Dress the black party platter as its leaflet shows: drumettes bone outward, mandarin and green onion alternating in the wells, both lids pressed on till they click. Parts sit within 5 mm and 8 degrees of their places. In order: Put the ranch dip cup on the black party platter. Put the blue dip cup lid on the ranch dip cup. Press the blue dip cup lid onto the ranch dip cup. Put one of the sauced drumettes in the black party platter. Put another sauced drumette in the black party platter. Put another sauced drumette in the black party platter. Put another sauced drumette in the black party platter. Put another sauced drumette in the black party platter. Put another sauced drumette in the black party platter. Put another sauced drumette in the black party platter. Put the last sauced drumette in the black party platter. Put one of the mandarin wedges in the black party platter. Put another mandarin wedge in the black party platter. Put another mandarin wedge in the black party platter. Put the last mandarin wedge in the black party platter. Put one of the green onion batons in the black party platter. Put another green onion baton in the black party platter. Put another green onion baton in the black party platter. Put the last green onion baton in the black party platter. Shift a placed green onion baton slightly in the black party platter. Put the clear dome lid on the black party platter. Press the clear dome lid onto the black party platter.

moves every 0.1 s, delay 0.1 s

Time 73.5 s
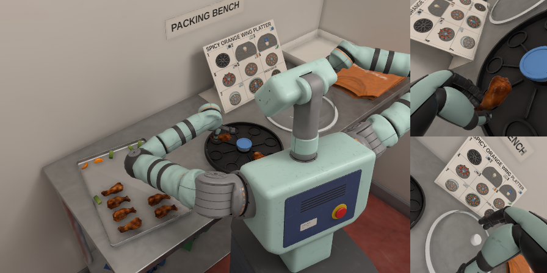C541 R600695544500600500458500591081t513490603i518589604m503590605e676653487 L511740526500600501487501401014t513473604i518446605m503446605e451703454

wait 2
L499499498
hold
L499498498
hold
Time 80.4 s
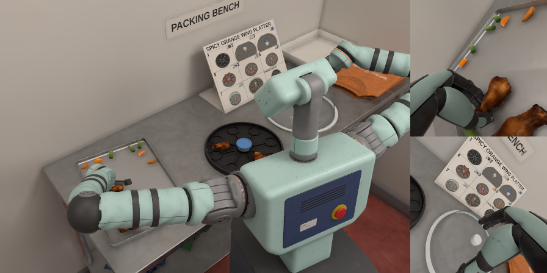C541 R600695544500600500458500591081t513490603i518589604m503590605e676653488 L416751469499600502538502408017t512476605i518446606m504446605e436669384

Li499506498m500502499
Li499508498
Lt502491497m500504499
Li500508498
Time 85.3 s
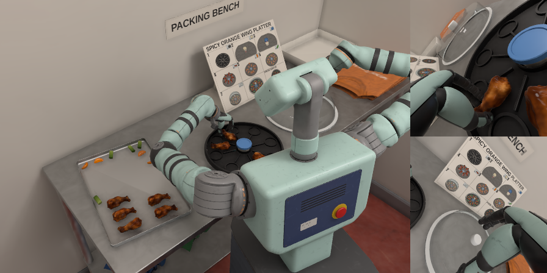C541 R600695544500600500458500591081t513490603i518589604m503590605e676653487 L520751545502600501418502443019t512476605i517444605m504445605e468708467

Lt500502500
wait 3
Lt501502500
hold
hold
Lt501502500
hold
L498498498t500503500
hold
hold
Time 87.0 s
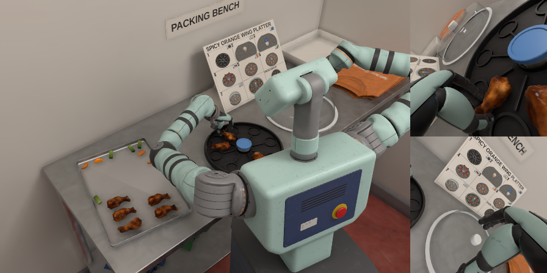C541 R600695544500600500458500591081t513490603i518589604m503590605e676653488 L520750545501600501418502443023t513479604i517443605m504444605e468708467

L493477492500497500500t500503500
L485470485500494500500t500501500
L473473474499488501500m500498501
L463480463499484501500
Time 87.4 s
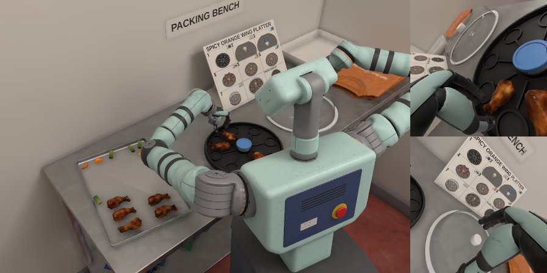C541 R600695544500600500458500591081t513490603i518589604m503590605e676653487 L516742542501600501421502439030t513483604i517440605m504441605e462703465

L456489456498481500500
L452496453498479500500
L451499452498479500500
L450499452497479500500
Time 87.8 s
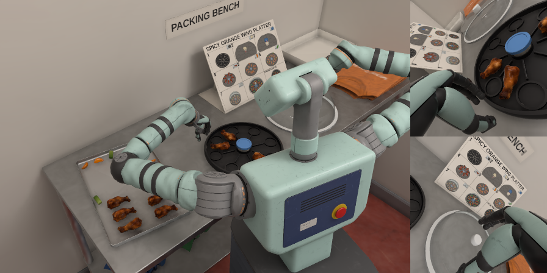C541 R600695544500600500458500591081t513490603i518589604m503590605e676653487 L495736522500600500445500417030t513482605i517440605m504439606e443698445

L450499452497478500500
L451500452497478501500
L451499452497478501500
L450499452497478500500
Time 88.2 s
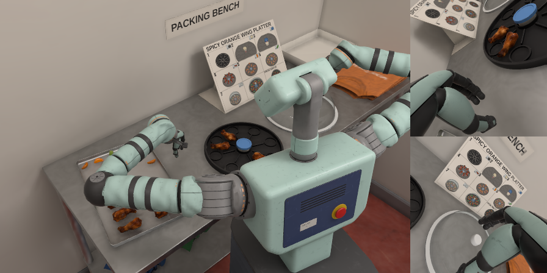C541 R600695544500600500458500591081t513490603i518589604m503590605e676653487 L473737501499600497475497403030t513482605i517440605m504439606e432690419

L450499452497478500500
L450499452497478500500
L450499452498478500500
L451500453498479500500
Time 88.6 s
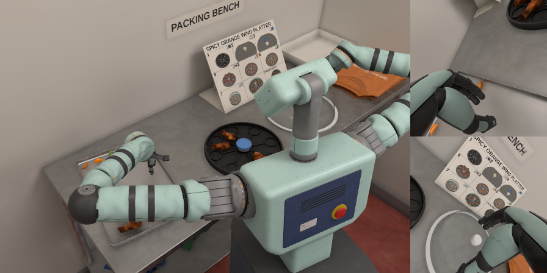C541 R600695544500600500458500591081t513490603i518589604m503590605e676654488 L454736483501600495504495400030t513482605i517440605m504439606e432674394

L456503457498481500500
L463506463498483500500
L474506474498488500500
L484505484499493500500
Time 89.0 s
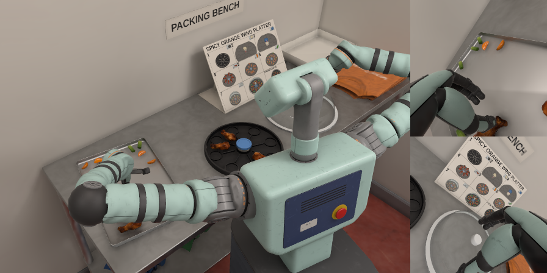C541 R600695544500600500458500591081t513490603i518589604m503590605e676654488 L433739463504600493535492407030t513482605i517440605m504439606e440658381

L492503492
hold
hold
hold
hold
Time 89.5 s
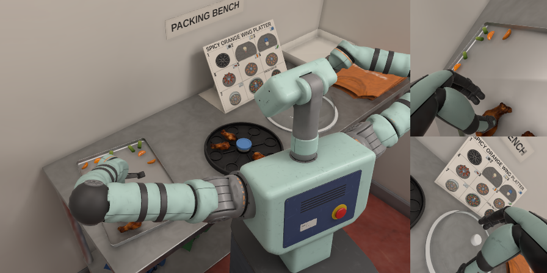C541 R600695544500600500458500591081t513490603i518589604m503590605e676654488 L430740461504600493539492408030t513482605i517440605m504439606e442655380

hold
L502499500
hold
hold
L501498499500499500500
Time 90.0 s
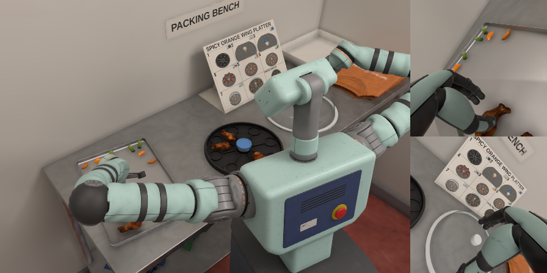C541 R600695544500600500458500591081t513490603i518589604m503590605e676654488 L430740461504600492539492408030t513482605i517440605m504439606e441656380

hold
L500500500
L500506500
L500513499
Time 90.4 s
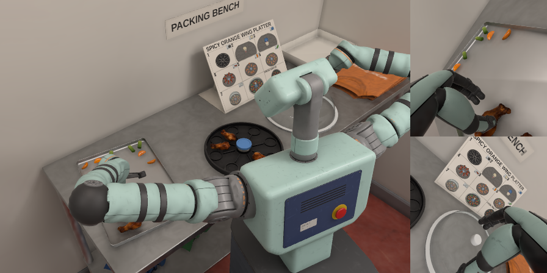C541 R600695544500600500458500591081t513490603i518589604m503590605e676654488 L430741461504600492539491408030t513482605i517440605m504439606e441656380

L501518499
L501518499
L501514499
L500509499t500497500i501503500m500503500
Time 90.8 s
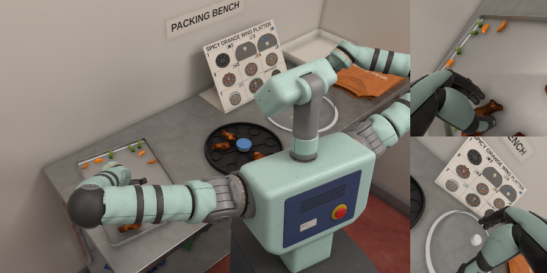C541 R600695544500600500458500591081t513490603i518589604m503590605e676654488 L430749461504600492539491408030t513482605i517440605m504439606e439661382

L501504499t500491500i501509500m500509500
L501500499t500494500i500506500m500505500
Lt500494499i500503499m500502499
Lt500499500i500503500m500503500
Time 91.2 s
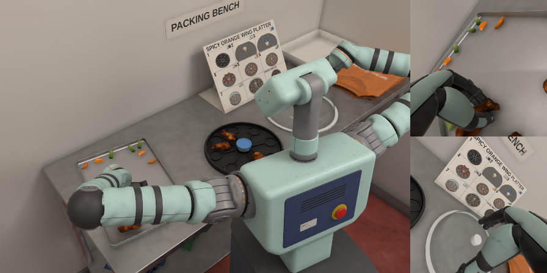C541 R600695544500600500458500591081t513490603i518589604m503590605e676654488 L430751461504600492539491408018t513476605i518446606m504445606e438663382

Lt500501500i500502500m500505500
Li500499500
Lt500496499i500501499m500500499
Lt501489498i500504499m500499499
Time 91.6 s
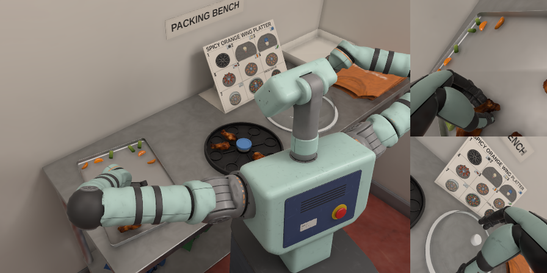C541 R600695544500600500458500591081t513490603i518589604m503590605e676654488 L430751461504600492539491408018t513478605i518447605m504448606e438663382

Lt501485496i499508498m500501498
Lt501488496m500503498
Li499509497m500506498
Lt501490497
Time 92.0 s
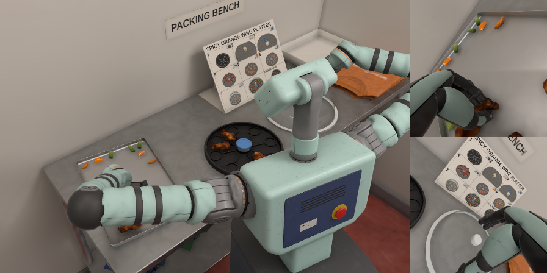C541 R600695544500600500458500591081t513490603i518589604m503590605e676654488 L430751461504600492539491409014t513473604i517447605m503446605e438663382

hold
Lt501489497m500504499
L501498499
L501493499
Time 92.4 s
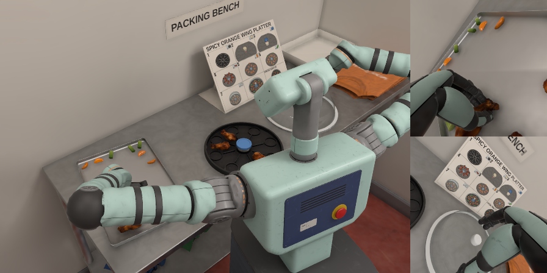C541 R600695544500600500458500591081t513490603i518589604m503590605e676654488 L430751461504600492539491408013t513474604i517448605m503447605e438663382

L503486500500501500500
L511476503500506500500
L523468507500512500500
L538471512500521500500
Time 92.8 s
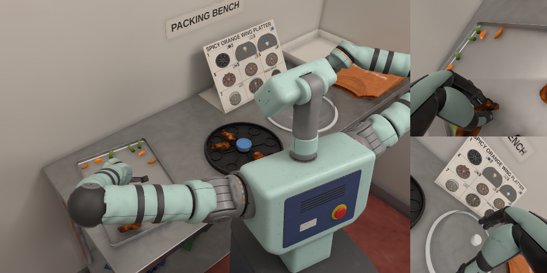C541 R600695544500600500458500591081t513490603i518589604m503590605e676654488 L434743462504600492534491406013t513474604i517448605m503447605e439659381

L552479517500530500500
L561488520500535499500
L566495521500537499500
L567499522500538499500e480544535
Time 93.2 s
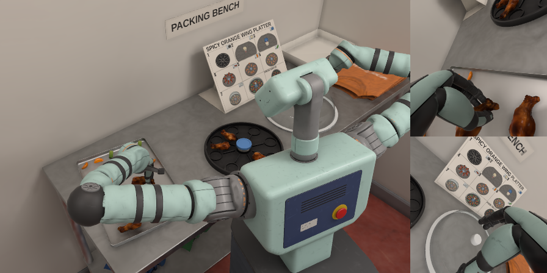C541 R600695544500600500458500591081t513490603i518589604m503590605e676654488 L453736469500600491496491400013t513474604i517448605m503447605e438661383

L567499522500538499500
L568498522500538500500
L568498522500538499500
L568498521500538499500
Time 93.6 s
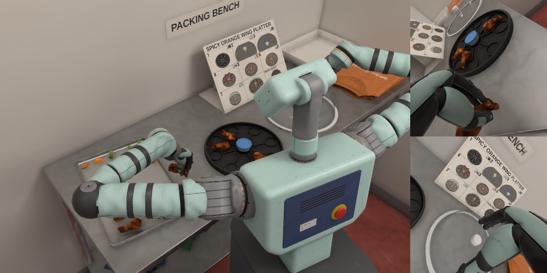C541 R600695544500600500458500591081t513490603i518589604m503590605e676654488 L486736480495600492436490423013t513474604i517448605m503447605e431681403

L567498521501538499500
L566498521501538499500
L565499520501537500500
L560502518501533500500
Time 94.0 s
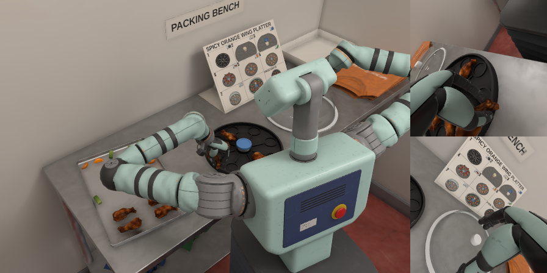C541 R600695544500600500458500591081t513490603i518589604m503590605e676654488 L512736488492600495407491465013t513474604i517448605m503447605e438696437

L552505515500528499500
L537506510500520499500t500489497i500507498
L521505506501512499500
L508503502501505499500
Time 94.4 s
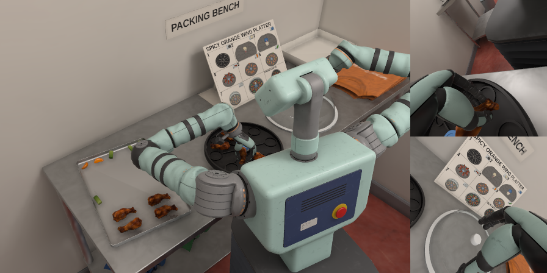C541 R600695544500600500458500591081t513490603i518589604m503590605e676654488 L534739495491600499401491508013t513474604i517448605m503447605e455700460

hold
hold
L500498499
L500499499
